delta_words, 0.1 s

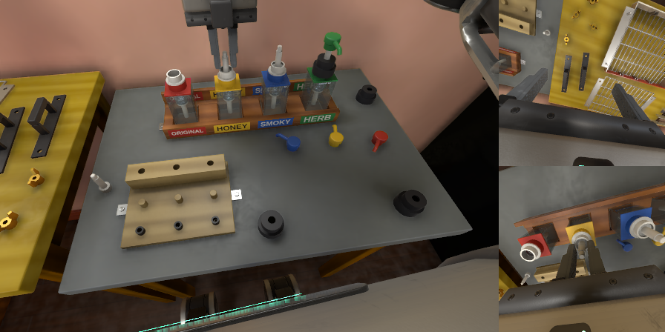R -46 249 413, 0 100 0, 99 0 14, 19. L -438 103 220, 0 100 0, -98 0 -20, 110. Base. Head -11 56. Camera 1210, 0 83 56, 100 0 0

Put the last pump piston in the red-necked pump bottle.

R right 1 up 20 tipaway 0 L right 0 B500500500
